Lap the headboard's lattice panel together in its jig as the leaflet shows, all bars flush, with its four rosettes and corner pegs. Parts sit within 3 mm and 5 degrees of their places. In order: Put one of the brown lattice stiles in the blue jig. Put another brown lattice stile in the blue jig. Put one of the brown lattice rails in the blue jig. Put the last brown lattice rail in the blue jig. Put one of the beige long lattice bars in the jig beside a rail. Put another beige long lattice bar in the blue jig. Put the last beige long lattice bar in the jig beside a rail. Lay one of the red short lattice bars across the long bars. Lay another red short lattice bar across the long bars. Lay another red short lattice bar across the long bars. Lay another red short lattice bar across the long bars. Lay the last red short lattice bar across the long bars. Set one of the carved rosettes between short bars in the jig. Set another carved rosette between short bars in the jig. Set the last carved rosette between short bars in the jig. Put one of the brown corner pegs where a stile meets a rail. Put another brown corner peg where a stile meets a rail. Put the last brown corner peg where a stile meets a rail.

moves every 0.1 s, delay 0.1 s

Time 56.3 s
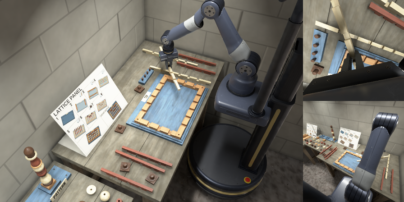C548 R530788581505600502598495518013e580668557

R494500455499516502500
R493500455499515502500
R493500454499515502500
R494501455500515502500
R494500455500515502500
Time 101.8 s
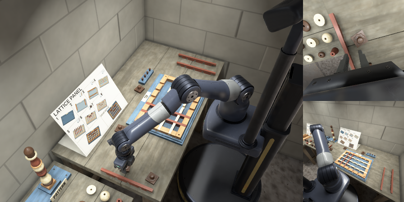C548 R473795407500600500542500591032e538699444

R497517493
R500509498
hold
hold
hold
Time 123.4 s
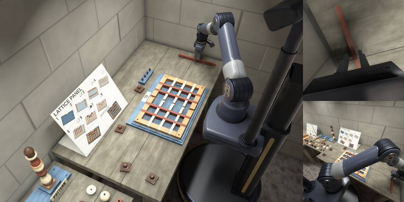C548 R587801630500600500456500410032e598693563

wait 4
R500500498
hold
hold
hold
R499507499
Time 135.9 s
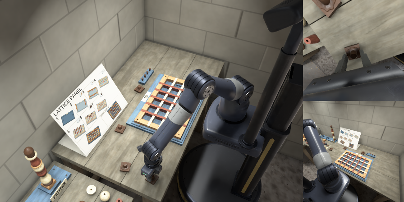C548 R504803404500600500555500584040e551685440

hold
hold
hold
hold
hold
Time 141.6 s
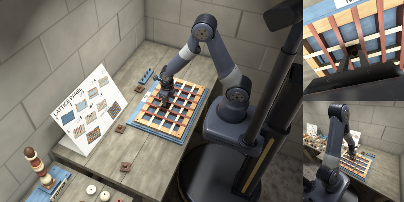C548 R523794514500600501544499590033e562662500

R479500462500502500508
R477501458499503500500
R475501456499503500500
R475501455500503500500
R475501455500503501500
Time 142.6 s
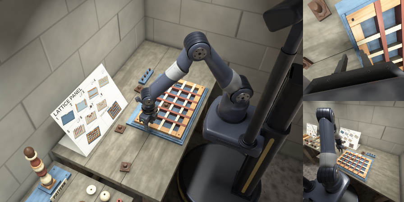C548 R498793469500600501553500585041e550669477

R476500456500503500500
R476500456499503500500
R475501456499503501500
R475501457500503501500
R475500456500503500500
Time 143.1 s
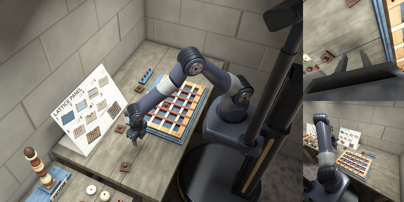C548 R484793444500600500557500582041e544678464

R476500456499503500500
R478503460
R482507468499502501500
R488510478
R495512489
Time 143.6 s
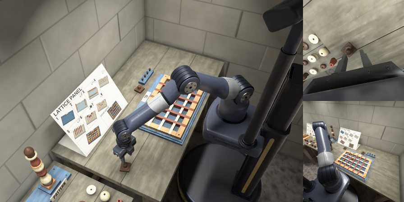C548 R472794422500600500561500579041e538693452

R499510497
hold
hold
hold
hold
hold
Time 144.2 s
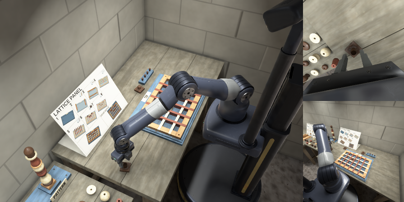C548 R470798419500600500561500579041e536697450

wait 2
R501507500
R501513500
R501512500
R501509501
R501506501
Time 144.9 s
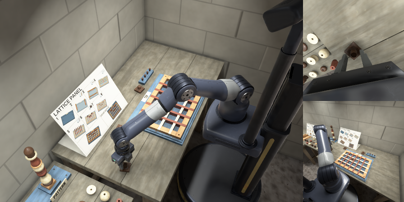C548 R470803419500600500561500579041e535700450

R501504501
hold
hold
R501500500500500500460
hold
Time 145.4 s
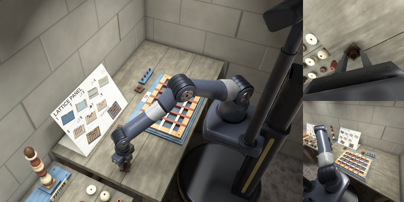C548 R470803419500600500561500579041e535700450

hold
hold
hold
hold
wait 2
R502491502
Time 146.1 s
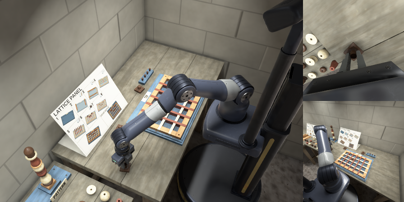C548 R470803419500600500561500579021e535700450

R503481505500501500500
R506469515500502500500
R510464526500502500500
R515471537500503500500
R518484545501505499500
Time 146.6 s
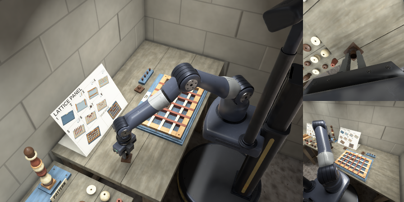C548 R474789430499600499564501577021e541686457

R519493550501505500500
R519499549500505500500
R520500550500505500500
R520500550500505500500
R520500550500505500500
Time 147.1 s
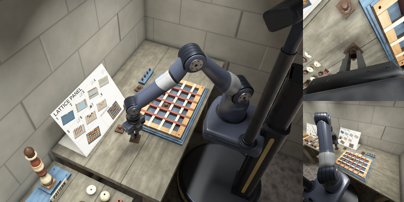C548 R483787454499600500571501571021e546675468

R519501550500505499500
R519501549501505499500
R519500549501505500500
R520500550500505500500
R520501550500505500500
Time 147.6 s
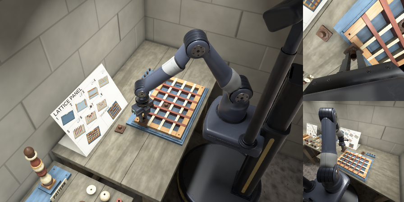C548 R493787482500600500577500563021e551668482

R519501549501505500500
R519501547501504500500
R516504540500504500500
R512508530500503500500
R508512518
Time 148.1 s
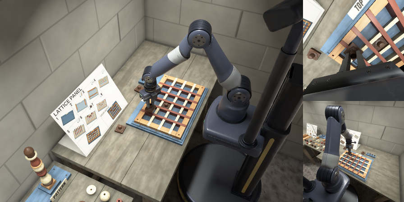C548 R503789507500600500583500556021e555666497

R503512508
R501508502500501500500
hold
hold
hold
hold
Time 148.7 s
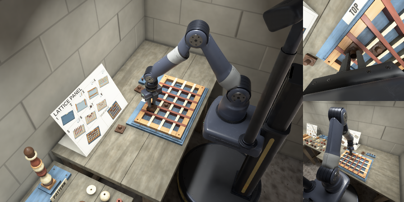C548 R503792509500600500583500556021e553667498

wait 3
R501502500
R501504500
R501505500
R501505500
R501507500
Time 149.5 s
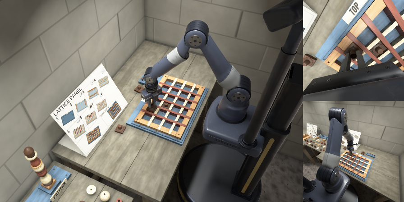C548 R503794509500600500583500556021e552668498

R501509500
R501510500
R501510500
R501509500
R501508500
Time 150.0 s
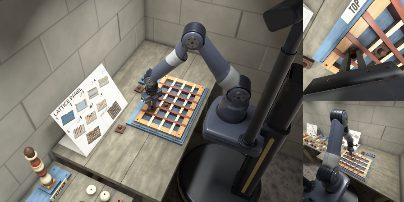C548 R503798509500600500583500556021e550670499

hold
hold
hold
R501501501500499500511
hold
hold
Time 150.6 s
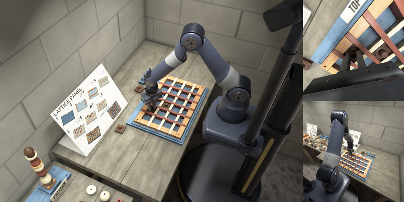C548 R503800509500600500583500556024e549672499

hold
R500497500
R500491500
R498487498
R494485495
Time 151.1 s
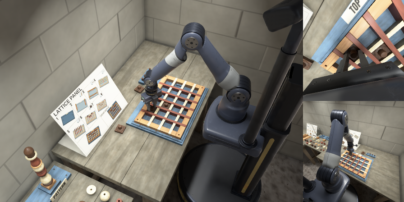C548 R503797509500600500583500556032e551670498

R485489489
R474495482500499501500
R465500476500498500508
R460501473500498500500
R458501472500498500500
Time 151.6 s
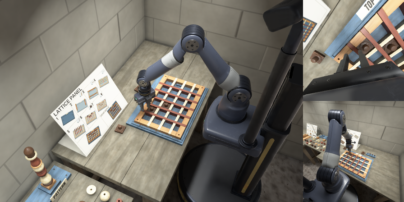C548 R492793501500600500582500558034e547672494

R459501472500498500500
R458501472500498501500
R458501472500498501500
R463503475
R471507480500499501500
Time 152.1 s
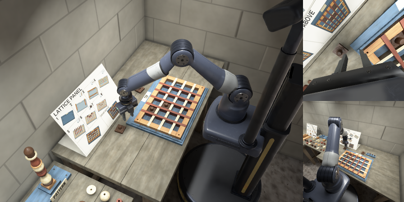C548 R468793485500600500579500561040e536685485

R480510487500499501500
R491511494
R498509498
R500505500
hold
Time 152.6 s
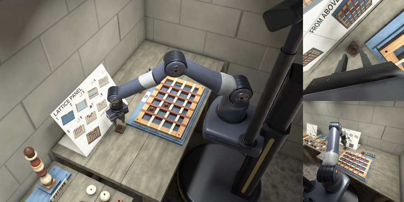C548 R459798479500600500579500562040e530694482

hold
hold
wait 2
R502499501
hold
hold
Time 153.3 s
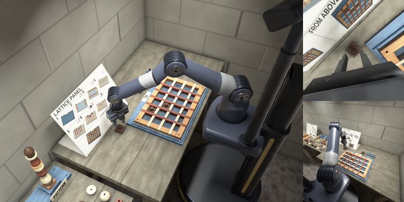C548 R459798479500600500579500562040e530694482

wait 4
R501506500
R502512500
R502513500
R501509500
R501506500
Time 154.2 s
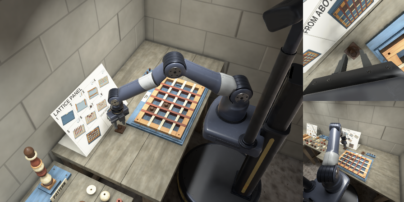C548 R459802479500600500579500562040e529696482

R501503500
hold
R501501501500500500460
hold
hold
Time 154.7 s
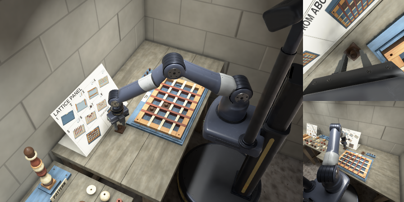C548 R459803479500600500579500562031e529697482

R501500500
hold
hold
hold
hold
R502491501
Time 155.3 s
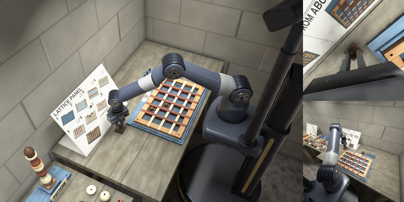C548 R459803479500600500579500562021e529698482

R505480503
R513469509
R522464515
R531471522500501500500
R538483526
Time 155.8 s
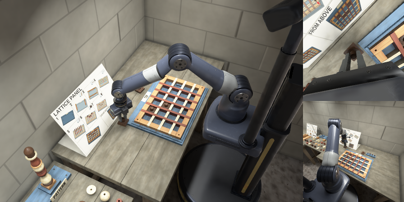C548 R468788485499600500579500561021e538683485

R540494529500501499500
R540499529500502499500
R541501529
R542500529500501500500
R541500529500501500500
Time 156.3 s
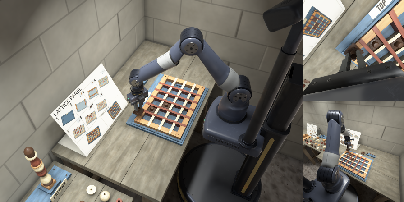C548 R487787499500600500580500559021e547672491

R541500529500501500500
R541501529500502500500
R541501529
R541500528501501499500
R541500528501501499500
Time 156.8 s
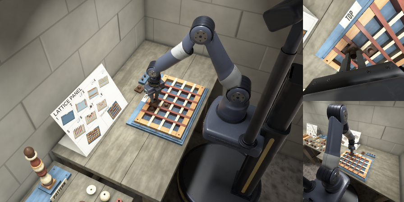C548 R509787515499600500582500557021e558664500

R541501529500502500500
R540502528
R532505523
R525509518501501499500
R515511510
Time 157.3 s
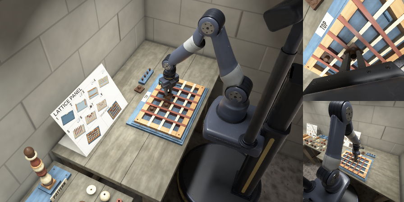C548 R529788530499600500583500556021e569659507

R507512504
R502508501
hold
hold
hold
hold
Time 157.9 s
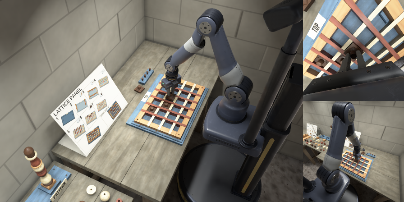C548 R531792532500600501583499555021e567661510

hold
R500501500
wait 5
R501503500
R501505500500500501500
R501506501
R501506500
R500508500
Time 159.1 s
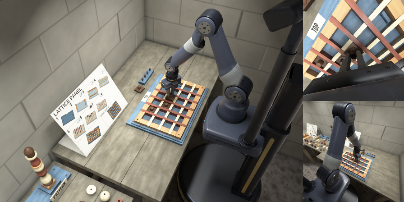C548 R531794532499600501583500555021e566662511

R500509500
R501510500
R501510500
R501510500
R501508500
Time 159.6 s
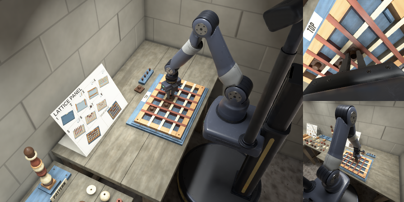C548 R531798532500600501583500555021e563665513

hold
R500502500
hold
hold
R500502500500500500511
hold
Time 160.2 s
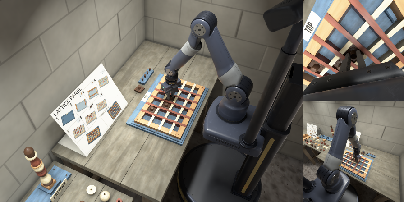C548 R531800532500600501583500555026e562665513

hold
hold
R501496500
R501489500
R498482502500499500500
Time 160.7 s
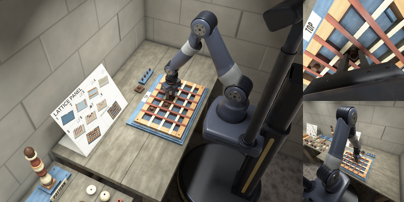C548 R531799532500600501583500555032e562665513

R493476505500498500500
R483479510500496500500
R471490516500494500500
R462499521499492500508
R457501525499491500500
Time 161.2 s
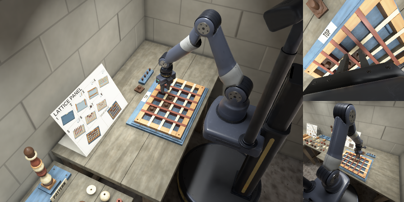C548 R519789538499600500578500563032e563664513

R456501526500491500500
R455501526501490500500
R455501525500490500500
R456501525500491501500
R461506523500492501500
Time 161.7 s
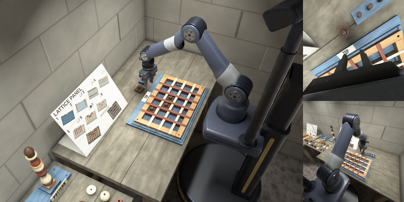C548 R494789552500600500565500576040e551678520

R467515519500493500500
R478521513501495500500
R489520506501497501500
R497513502
R500506501
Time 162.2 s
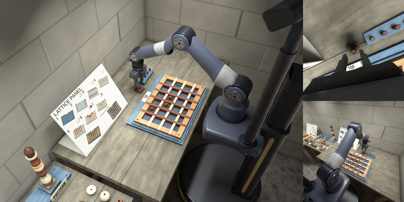C548 R483797558500600500559500581040e543690524

hold
hold
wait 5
R501507499
R501512499
R501512499
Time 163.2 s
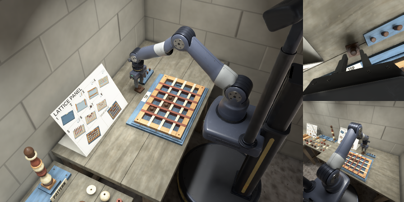C548 R483799558500600501559500581040e542691524

R501508500
R501506500
R501504500
R501502500
hold
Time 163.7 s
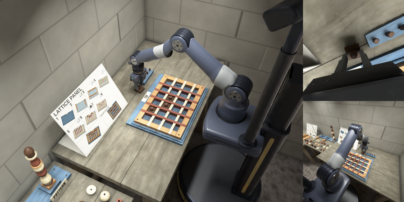C548 R483803558500600501559500581040e541694525

R501501500500500500460
hold
hold
hold
hold
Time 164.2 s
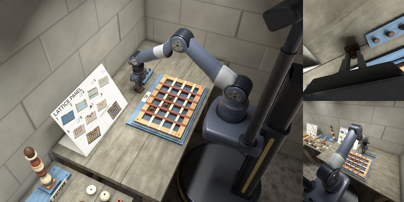C548 R483804558500600501559500581021e541694525

hold
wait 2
R502491500
R504482499500499500500
R513472498500498500500
R524469497500497500500
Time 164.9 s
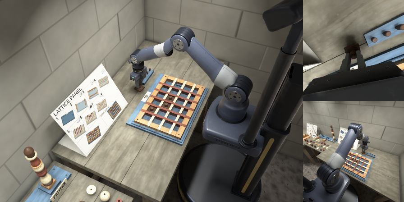C548 R484800558500600501558500581021e543691524

R534476495500497500500
R540490494500496499500
R543497494500495499500
R544500494500495500500
R544501493500495500500
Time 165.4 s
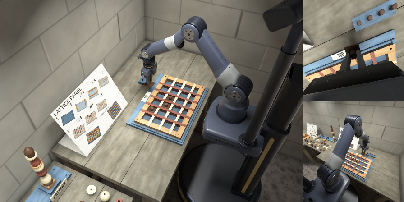C548 R504790555500600501552499586021e557673521

R543501494500495499500
R536502495500495499500
R528504496
R516506497500498500500
R507507499500499500500
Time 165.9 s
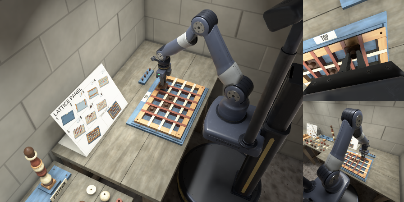C548 R523791553500600501545499589021e565667521

hold
R501502500
hold
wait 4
R500503500
R500505500
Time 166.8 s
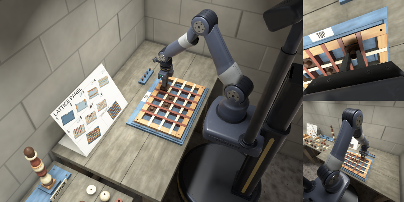C548 R524792553500600501544499590021e564667521

R500505500
R500505500
R501507500
R501509500
R501511500
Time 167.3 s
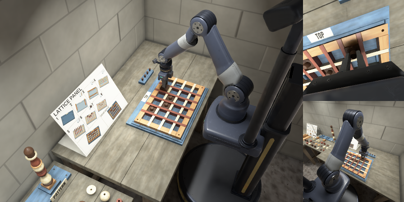C548 R524795553500600501544499590021e563669522

R500510500
R500509500
R501508500
hold
hold
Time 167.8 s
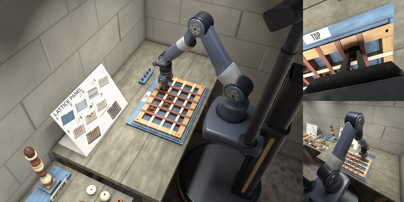C548 R524800553500600501544499590021e560672524

R500502500499500500512
hold
hold
R501501499
R501499499
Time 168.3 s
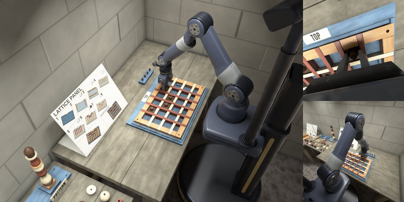C548 R524800553500600500544500590033e560672524

R501494500
R500487501
R498483504
R494483509
R487490519
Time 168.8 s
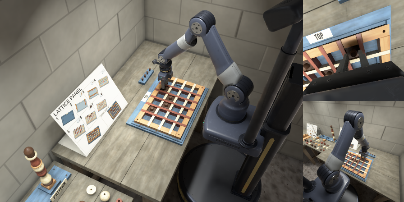C548 R523794554500600500544500590033e563669523

R480497529500500501493
R477501535
R476501537
R474501537
R474501538
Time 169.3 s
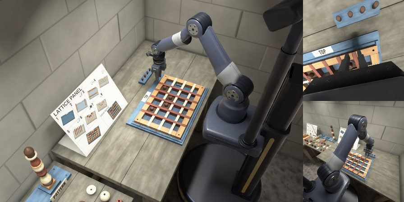C548 R511792571500600500544500590026e558679531

R474501538
R476501536501500500500
R480504529
R484509523
R491512513
